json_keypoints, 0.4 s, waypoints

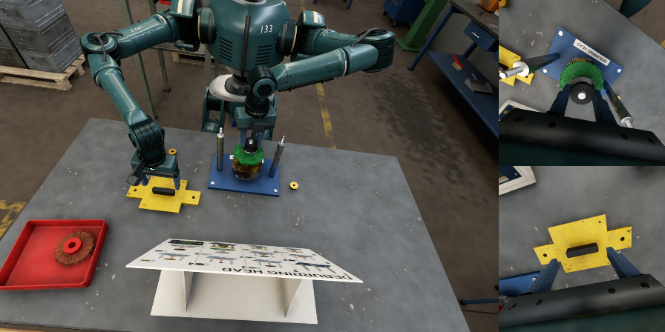R 546 -201 73, -1 0 -100, 0 -100 0, 89. L 419 57 177, 0 0 -100, -30 95 0, 41. Base. Camera 949 25 713, -63 5 -78, -7 99 12
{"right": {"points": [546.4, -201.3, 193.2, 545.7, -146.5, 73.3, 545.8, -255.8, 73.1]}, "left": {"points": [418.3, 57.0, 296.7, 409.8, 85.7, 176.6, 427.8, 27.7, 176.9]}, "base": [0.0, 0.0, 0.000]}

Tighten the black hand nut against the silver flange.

{"right": {"points": [546.2, -200.1, 193.5, 545.8, -145.6, 73.4, 545.6, -254.9, 73.6]}, "left": {"points": [417.8, 56.6, 297.0, 432.0, 77.2, 177.1, 405.7, 35.9, 176.9]}, "base": [0.3, 0.0, 0.000]}
